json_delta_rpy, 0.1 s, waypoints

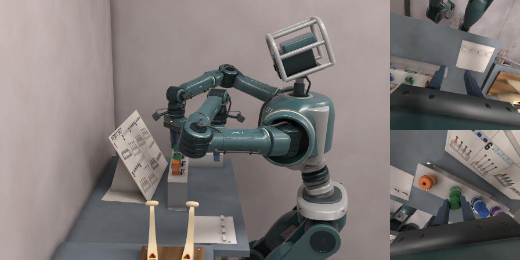R 478 12 965, -1 0 -100, 82 -57 -1, 27. L 289 132 995, -1 0 -100, -27 96 0, 45. Base. Camera -25 1522 1525, 26 -92 -29, -96 -28 2

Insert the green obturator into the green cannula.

{"right": {"position": {"x": 0.0, "y": 0.0, "z": -16.0}, "rotation": {"roll": -0.1, "pitch": -0.1, "yaw": -0.1}, "grip": 0.15}, "left": {"position": {"x": 0.1, "y": 0.1, "z": 0.5}, "rotation": {"roll": 0.2, "pitch": -0.8, "yaw": 0.0}}, "base": {"forward": 0.0, "left": 0.9, "turn_left": 0.0}}
